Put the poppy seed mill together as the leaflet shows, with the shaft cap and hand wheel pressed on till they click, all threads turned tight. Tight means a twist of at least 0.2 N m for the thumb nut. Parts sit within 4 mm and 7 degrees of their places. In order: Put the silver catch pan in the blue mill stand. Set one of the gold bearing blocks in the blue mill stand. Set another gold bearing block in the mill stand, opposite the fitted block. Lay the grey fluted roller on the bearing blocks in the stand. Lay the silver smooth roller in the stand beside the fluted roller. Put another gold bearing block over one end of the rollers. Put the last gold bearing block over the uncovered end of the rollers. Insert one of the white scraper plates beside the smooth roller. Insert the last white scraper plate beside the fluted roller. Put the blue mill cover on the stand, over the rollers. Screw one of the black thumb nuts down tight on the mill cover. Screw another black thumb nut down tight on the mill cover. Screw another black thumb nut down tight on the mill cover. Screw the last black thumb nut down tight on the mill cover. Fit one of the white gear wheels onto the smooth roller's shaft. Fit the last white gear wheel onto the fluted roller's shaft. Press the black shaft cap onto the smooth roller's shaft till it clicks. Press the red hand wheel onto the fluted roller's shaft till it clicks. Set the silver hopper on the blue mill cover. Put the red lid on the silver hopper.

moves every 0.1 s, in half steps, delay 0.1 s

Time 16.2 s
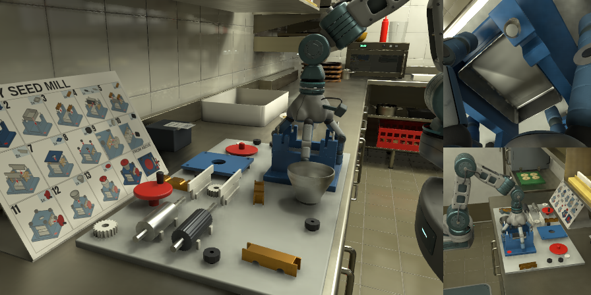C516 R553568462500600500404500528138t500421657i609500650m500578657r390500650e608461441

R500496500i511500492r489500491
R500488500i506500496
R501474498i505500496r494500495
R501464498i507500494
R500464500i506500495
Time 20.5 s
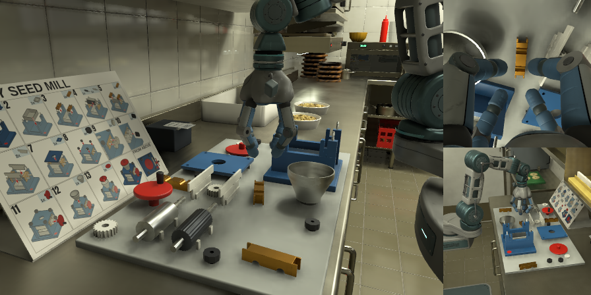C516 R520553425501600500436500577037t500472656i529500656m500527656r471500656e585463431

R494546494
R498534499
R500522500r499500500
R500510500
hold
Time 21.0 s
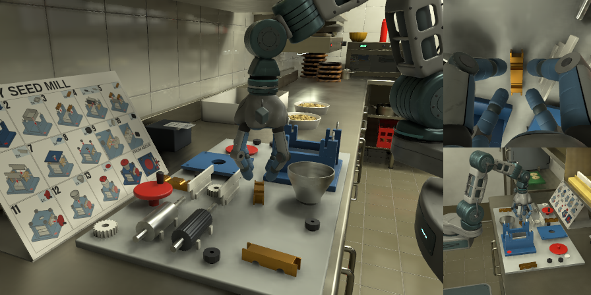C516 R519563424500600500438500579044t500468658i531500658m500531657r469500658e582464430

hold
R500506500
R501516498
R501532498
R503542499
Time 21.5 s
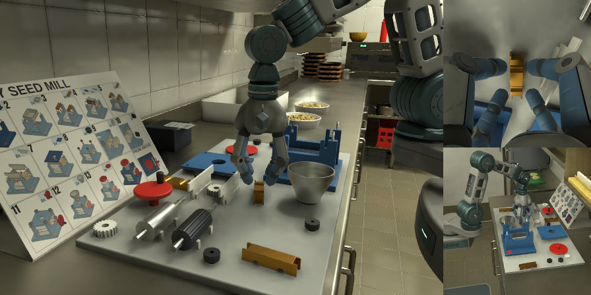C516 R518565423500600500438500579044t500468658i531500658m500531657r468500658e581464430

R500544500
R500538500
R500528500
R500516500
hold
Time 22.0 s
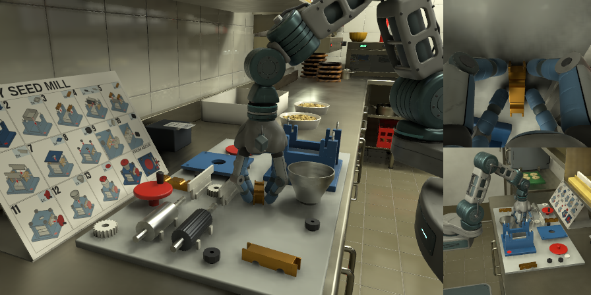C516 R519575423500600500438500579044t500468658i531500658m500531657r468500658e576467430

hold
hold
Rt500505500i495500500m500495500r505500500
hold
Rt500505500i495500500r505500500
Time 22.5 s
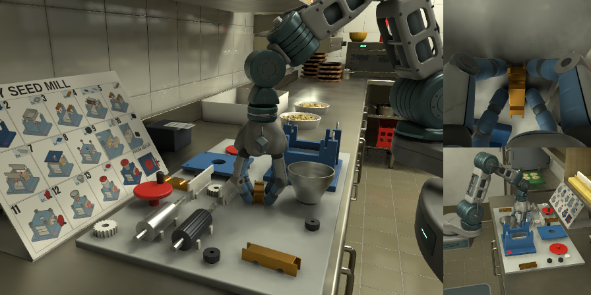C516 R519575423500600500438500579037t500472658i528500658m500528657r471500658e576467430

Rt500505500m500495500r505500500
Rt500504498i494500498m500495498r505500498
Rt500509496i486500494m500487494r514500494
Rt500514493i477500489m500479489r521500489
Rt500514493i477500488m500478489r522500489
R500496500
R500490500
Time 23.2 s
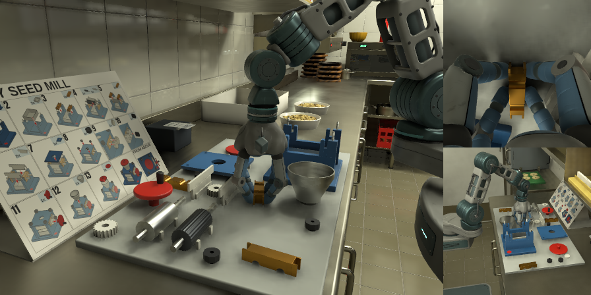C516 R519575423500600500438500579031t500475656i525500657m500525657r475500657e576467430

R500476500
R500458500
R507438504502494501500
R514422512501486498500
R529416521501470498500
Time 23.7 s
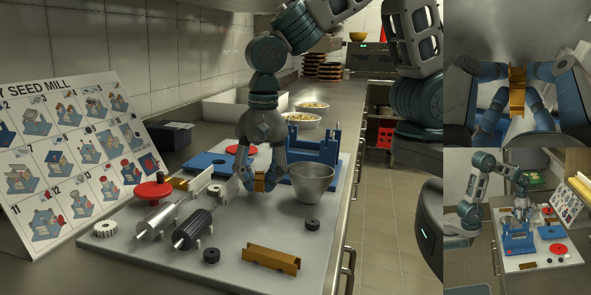C516 R519567424499600500437500577030t500476656i525500657m500525657r475500657e581464430

R544422536500452500500
R559430545500436500500
R568436554501426498500
R571444556501420498500
R574452558501418498500
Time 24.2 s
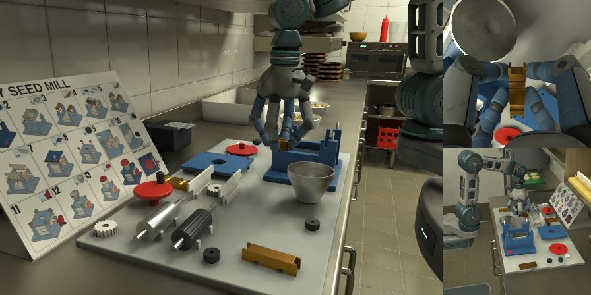C516 R531547433499600500409499541030t500476656i525500657m500525657r475500657e600460434

R573468557501420498500
R569490552501426498500
R554510542501440498500
R538524530501456498500
R522528517501474498500
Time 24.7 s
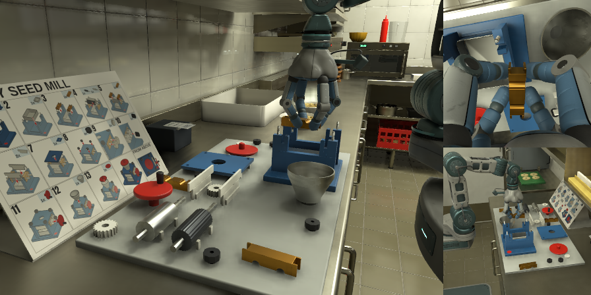C516 R549542447499600499403499474030t500476656i525500657m500525657r475500657e619459435

R509524508
R502514501
R500504500
hold
hold
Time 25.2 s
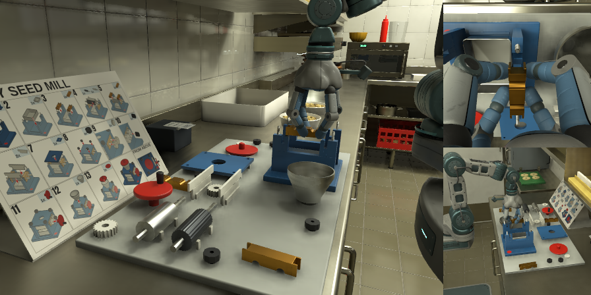C516 R552547449500600500407500463030t500476656i525500657m500525657r475500657e619459436

R500502500502498501500
R499506497
R499506497500498500500t500512495
R500506500
hold
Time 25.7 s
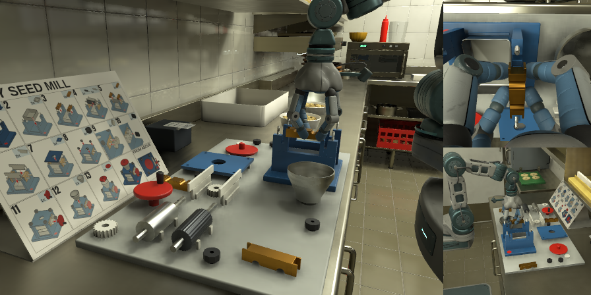C516 R552548449500600500408500462030t500475656i525500657m500525657r475500657e619459436

R500500500
hold
hold
R500510500
R502522501
R502534501
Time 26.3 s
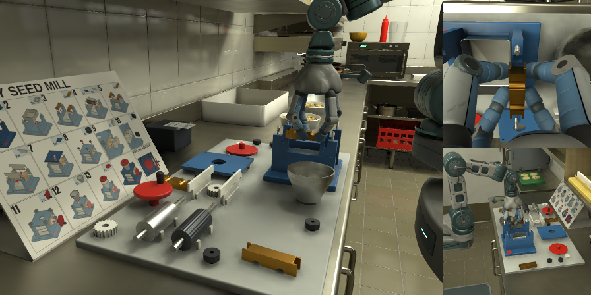C516 R552550449500600500408500462031t500475656i525500657m500525657r475500657e618459436

R500536500
R500528500
R500516500
R502506501
hold
